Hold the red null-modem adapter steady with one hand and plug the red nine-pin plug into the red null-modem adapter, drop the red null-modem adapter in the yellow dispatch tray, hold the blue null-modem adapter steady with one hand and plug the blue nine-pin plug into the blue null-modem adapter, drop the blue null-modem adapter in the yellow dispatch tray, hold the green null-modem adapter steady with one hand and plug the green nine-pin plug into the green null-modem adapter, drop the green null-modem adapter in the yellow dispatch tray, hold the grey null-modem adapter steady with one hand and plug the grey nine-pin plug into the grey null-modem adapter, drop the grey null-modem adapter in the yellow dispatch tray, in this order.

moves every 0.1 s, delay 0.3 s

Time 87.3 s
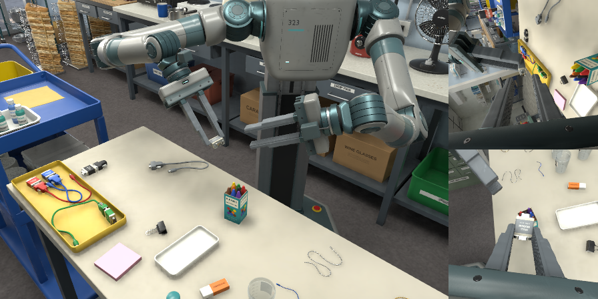C533 R495621446547576455416523450030e410594538 L514613439409535522532594484032e628628478

R503498501
hold
hold
hold
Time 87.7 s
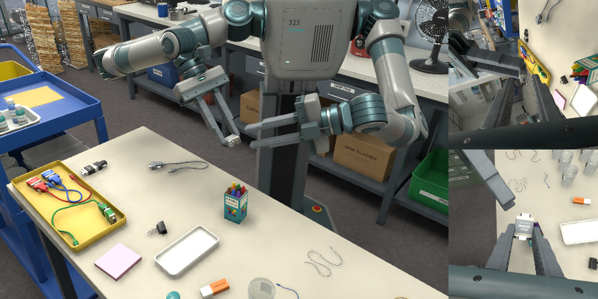C533 R503618444547575453418517446030e413598530 L514613439409535522532594484032e628628478

hold
L492503503499499501500
L483506504498498501500
L477508505497498501500
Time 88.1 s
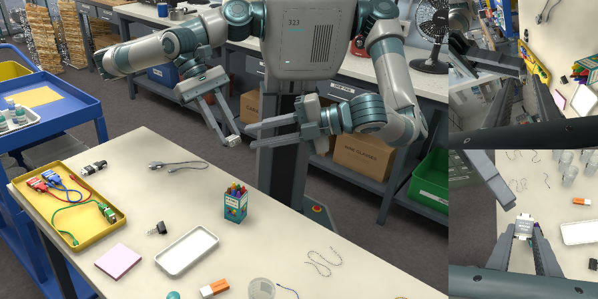C533 R503618444547575453418517446030e414598529 L514613439409535522532594484032e628628478

L476507505
L479507505
L481507505
L486504504
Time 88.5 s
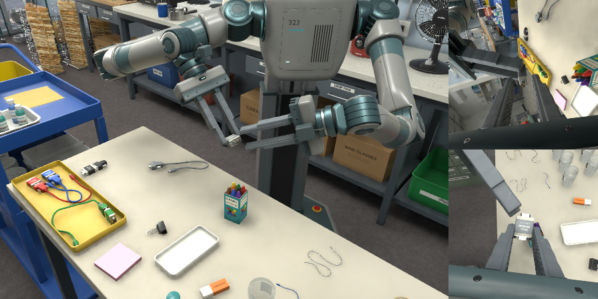C533 R503618444547575453418517446030e414598529 L510615440408534521531594484032e626629479

L492502503
hold
hold
hold
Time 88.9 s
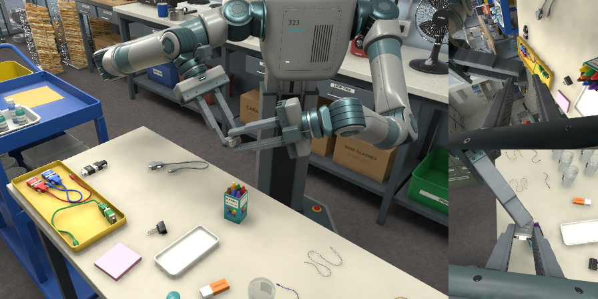C533 R503618444547575453418517446030e414598529 L503617441408534520531593483032e622630480

L502499501500499500468
hold
hold
hold
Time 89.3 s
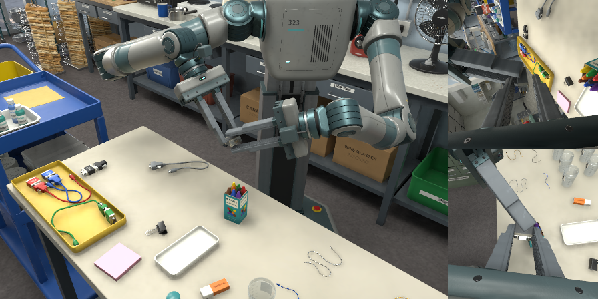C533 R503618444547575453418517446030e414598529 L502618441408534520531593483031e621630480

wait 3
R500498501500501500515
R500498501500501500511
hold
R501499501
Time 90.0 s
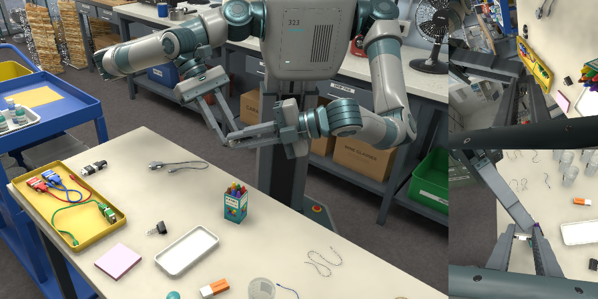C533 R503618444547575453418517446030e414598529 L502618441408534519531593483015e621630480

R500500503
R494504514
R485509525501501500500
R475513529505507501500
R468515526509513501500
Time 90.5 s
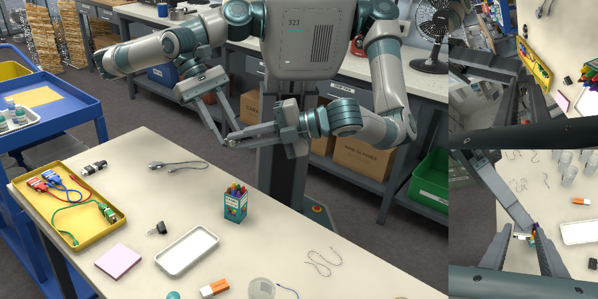C533 R503618444547575453418518446041e414598530 L502618441408534519531593483015e622630480

R466515520513518501500
R466515515515521501500 L501499501
R468515514515522501500
R469515515515523501500
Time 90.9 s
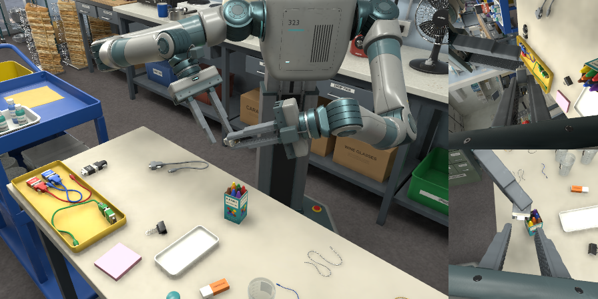C533 R497622451544577453415519451041e409593540 L502618441408534519531593483015e621630480

R471516517514524501500
R472516519513524502500
R473517520512525502500
R474517521511525503500
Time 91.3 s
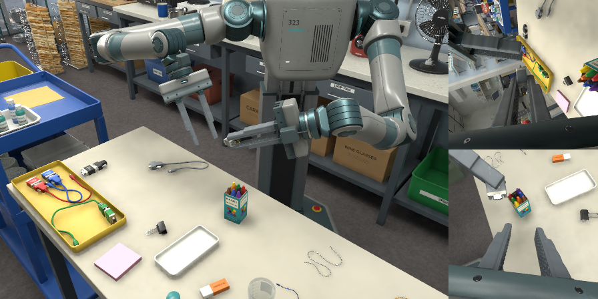C533 R486627455533584457406524475041e407589544 L502618441408534519531593483015e621630480

R474517522511525503500
R475517522510525504500
R474517523510525504500
R475517523509526504500
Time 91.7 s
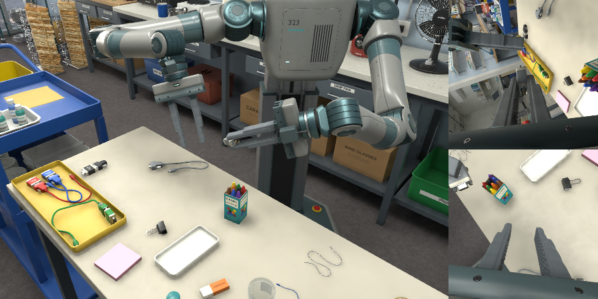C533 R477632460521590462403525503041e406587547 L502618441408534519531593483015e621630480

R475517524508526504500
R475517523507526505500
R474517523506526505500
R475517523505526505500
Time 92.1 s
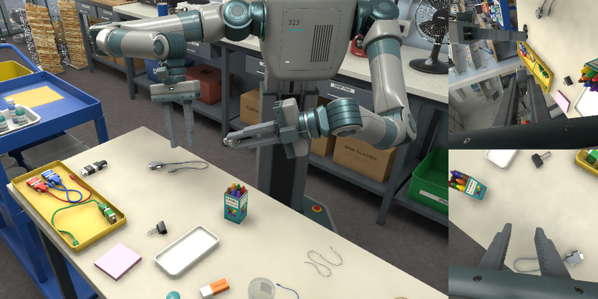C533 R469638467509594467407519531041e406585550 L502618441408534519531593483015e621630480

R475516524505527506500
R475516524504527506500
R476516523503527507500
R476517522502527507500
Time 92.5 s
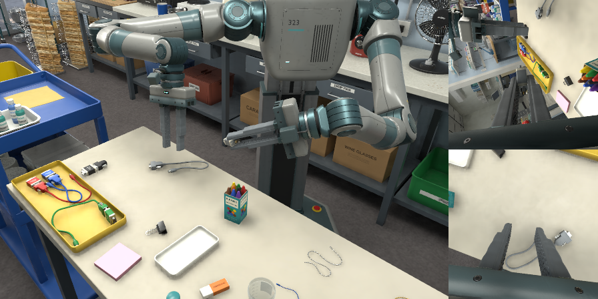C533 R461643474496596473419512557041e405584552 L502618441408534519531593483015e621630480

R477518522502526507500
R478520521501526507500
R480521519500526508500
R482523517500526509500
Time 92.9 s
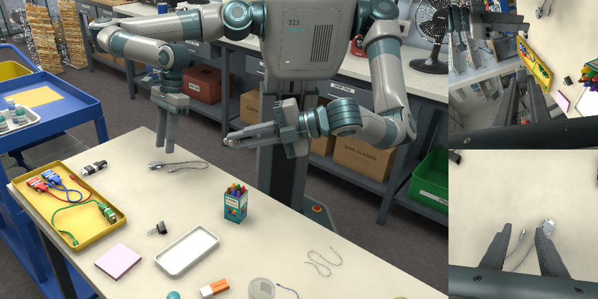C533 R454649480483596480437505578041e405584554 L502618441408534519531593483015e621630480

R486522513499523508500
R490520510499519507500
R494513507499512505500
hold
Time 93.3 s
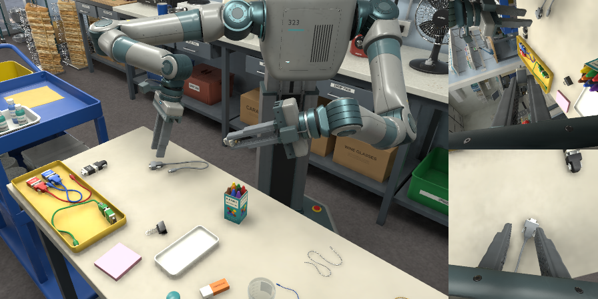C533 R447655486471595487461501592041e405586553 L502618441408534519532593483015e621630480

hold
hold
hold
R497508500500501500500
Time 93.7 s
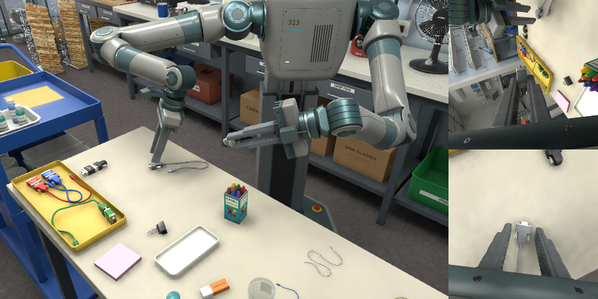C533 R444661488464593491476500597041e406591551 L502618441408534519532593483015e621630480

R494517499500502500500
R494523499
R496522500
R499515501
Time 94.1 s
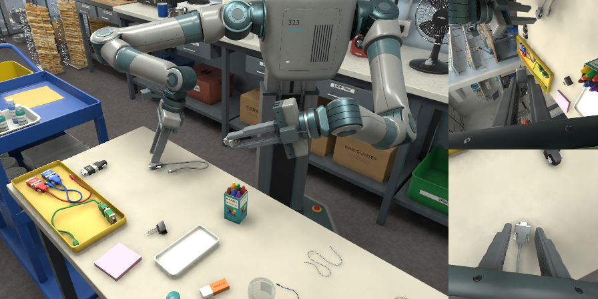C533 R444662489463593492477500597041e406591551 L502618441408534519531593483015e621630480

hold
hold
R501500501
hold
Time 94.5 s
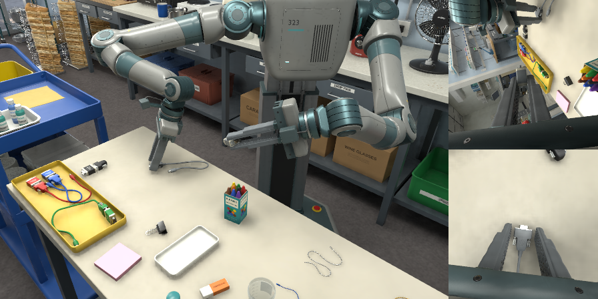C533 R442668488463593493479500598041e406593551 L502618441408534519532593483015e621630480

R501499501500500500460
hold
R501499501
hold
hold
